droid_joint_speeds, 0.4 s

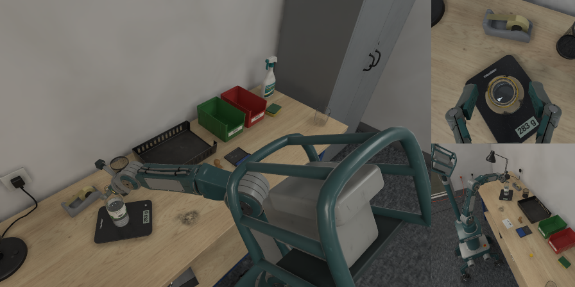R joints -26 20 89 -1 26 1, 605 285 215, 64 30 -71, 43 -90 0, 56. Base. Camera -91 416 996, 54 -50 -68, -68 -73 0

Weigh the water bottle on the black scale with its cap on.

[0.00, -0.06, 0.05, -0.01, 0.01, 0.01, 0.20, 0.000, 0.000, 0.000]
